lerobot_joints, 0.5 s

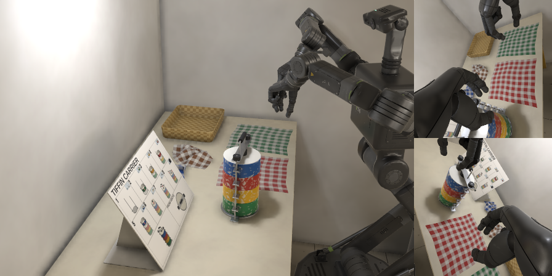R joints 136 43 -99 129 96 -69 64, 346 -77 353, 0 0 -100, 90 43 0, 36, tips 15 21 124, 24 72 125, 6 72 125, -10 40 66, -21 39 60. L joints 130 52 -104 110 122 -61 -9, 406 127 365, 2 -1 -100, -43 90 -2, 36, tips 15 -21 124, 24 -72 126, 6 -72 125, -10 -40 66, -21 -39 60. Torso joints 296. Base. Camera 709 1528 954, -3 -90 -44, -100 3 0
{"right_j1.pos": 136.4, "right_j2.pos": 43.3, "right_j3.pos": -99.2, "right_j4.pos": 129.4, "right_j5.pos": 95.6, "right_j6.pos": -68.7, "right_j7.pos": 64.3, "right_grip.pos": 37, "right_thumb_x.pos": 15.2, "right_thumb_y.pos": 21.1, "right_thumb_z.pos": 124.5, "right_index_x.pos": 23.8, "right_index_y.pos": 72.1, "right_index_z.pos": 125.0, "right_middle_x.pos": 6.1, "right_middle_y.pos": 72.0, "right_middle_z.pos": 125.3, "right_ring_x.pos": -9.8, "right_ring_y.pos": 40.2, "right_ring_z.pos": 66.1, "right_little_x.pos": -20.9, "right_little_y.pos": 38.7, "right_little_z.pos": 59.7, "left_j1.pos": 130.3, "left_j2.pos": 52.0, "left_j3.pos": -103.6, "left_j4.pos": 109.6, "left_j5.pos": 122.4, "left_j6.pos": -60.5, "left_j7.pos": -9.1, "left_grip.pos": 37, "left_thumb_x.pos": 14.5, "left_thumb_y.pos": -21.0, "left_thumb_z.pos": 124.4, "left_index_x.pos": 24.2, "left_index_y.pos": -71.9, "left_index_z.pos": 125.7, "left_middle_x.pos": 6.1, "left_middle_y.pos": -72.0, "left_middle_z.pos": 125.0, "left_ring_x.pos": -9.8, "left_ring_y.pos": -40.2, "left_ring_z.pos": 66.1, "left_little_x.pos": -20.9, "left_little_y.pos": -39.5, "left_little_z.pos": 59.6, "t1.pos": 296.4, "forward.pos": 0.0, "left.pos": 0.0, "turn_left.pos": 0.0}

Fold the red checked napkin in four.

{"right_j1.pos": 128.7, "right_j2.pos": 43.4, "right_j3.pos": -101.3, "right_j4.pos": 123.3, "right_j5.pos": 91.1, "right_j6.pos": -63.5, "right_j7.pos": 53.3, "right_grip.pos": 32, "right_thumb_x.pos": 15.3, "right_thumb_y.pos": 25.6, "right_thumb_z.pos": 124.0, "right_index_x.pos": 23.8, "right_index_y.pos": 70.6, "right_index_z.pos": 125.0, "right_middle_x.pos": 6.1, "right_middle_y.pos": 70.1, "right_middle_z.pos": 124.8, "right_ring_x.pos": -9.9, "right_ring_y.pos": 40.3, "right_ring_z.pos": 65.2, "right_little_x.pos": -20.9, "right_little_y.pos": 39.7, "right_little_z.pos": 59.2, "left_j1.pos": 128.2, "left_j2.pos": 53.2, "left_j3.pos": -105.2, "left_j4.pos": 116.3, "left_j5.pos": 117.3, "left_j6.pos": -55.6, "left_j7.pos": -4.5, "left_grip.pos": 29, "left_thumb_x.pos": 15.9, "left_thumb_y.pos": -29.2, "left_thumb_z.pos": 123.3, "left_index_x.pos": 23.2, "left_index_y.pos": -67.9, "left_index_z.pos": 125.1, "left_middle_x.pos": 6.1, "left_middle_y.pos": -68.7, "left_middle_z.pos": 124.4, "left_ring_x.pos": -9.9, "left_ring_y.pos": -40.2, "left_ring_z.pos": 65.6, "left_little_x.pos": -20.6, "left_little_y.pos": -39.5, "left_little_z.pos": 59.6, "t1.pos": 296.4, "forward.pos": 0.2, "left.pos": 0.1, "turn_left.pos": 0.0}
